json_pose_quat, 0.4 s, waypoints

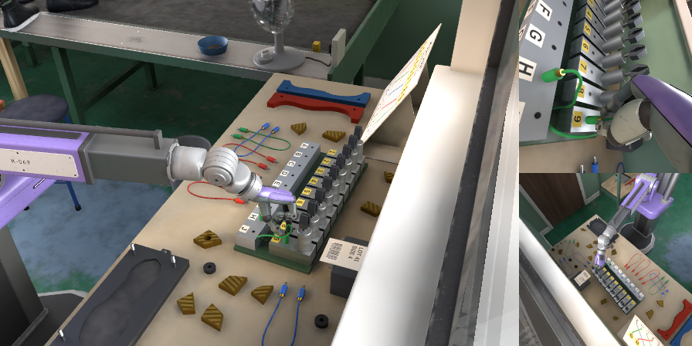R 790 203 84, 35 -24 -91, 57 82 0, 0, tips 14 40 122, 16 63 122, 6 36 80, -8 30 71, -17 31 62. Base. Camera 1142 -647 962, -34 71 -61, 92 40 -4
{"arm": {"position": [0.790, 0.203, 0.084], "rotation": [0.206, 0.292, 0.931, -0.066], "gripper": 0.000, "thumb": [0.014, 0.040, 0.122], "index": [0.016, 0.063, 0.122], "middle": [0.006, 0.036, 0.080], "ring": [-0.008, 0.030, 0.071], "little": [-0.017, 0.031, 0.062]}, "base": [0.000, 0.000, 0.000]}

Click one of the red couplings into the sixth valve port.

{"arm": {"position": [0.746, 0.223, 0.115], "rotation": [0.204, 0.353, 0.912, -0.038], "gripper": 0.009, "thumb": [0.014, 0.028, 0.122], "index": [0.015, 0.070, 0.123], "middle": [0.006, 0.036, 0.085], "ring": [-0.008, 0.030, 0.074], "little": [-0.018, 0.032, 0.068]}}
